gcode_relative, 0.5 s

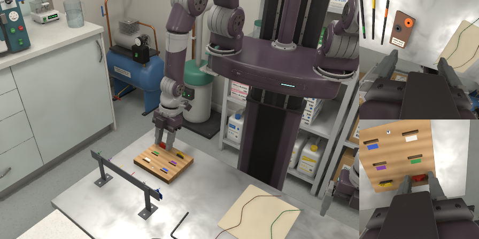R 355 -279 36, 21 -6 -98, -18 -98 2, 40. L 495 312 145, 0 0 -100, 0 -100 0, 94. Base. Camera 1103 186 781, -71 -38 -59, -47 88 0

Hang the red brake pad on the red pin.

T1 G91 G1 X-0.7 Y0.6 Z0.2 A0.0 B0.0 C0.0 S37.4
